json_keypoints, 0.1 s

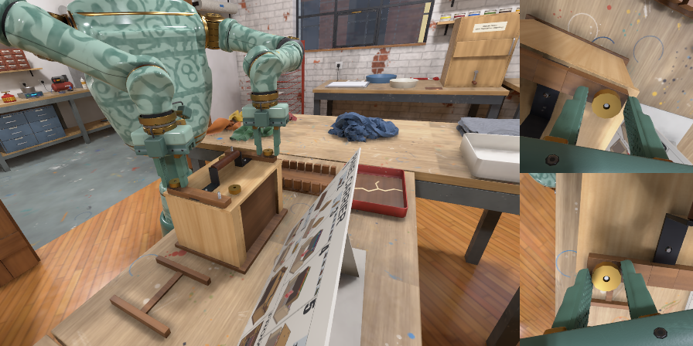R 454 -129 204, -1 1 -100, 69 72 0, 31. L 467 127 204, 1 0 -100, 81 58 1, 38. Base. Camera 962 -253 457, -73 51 -46, 60 80 -7
{"right": {"points": [455.8, -130.2, 323.6, 436.8, -147.7, 203.7, 472.0, -111.1, 203.5]}, "left": {"points": [465.5, 126.8, 323.8, 490.4, 143.5, 204.1, 443.2, 109.5, 203.6]}, "base": [0.0, 0.0, 0.000]}

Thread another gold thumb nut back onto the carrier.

{"right": {"points": [456.6, -129.5, 324.1, 444.3, -156.2, 204.2, 465.8, -102.5, 204.0]}, "left": {"points": [465.0, 127.1, 325.3, 481.5, 152.1, 205.5, 451.0, 102.7, 205.1]}, "base": [-0.1, 0.0, 0.000]}
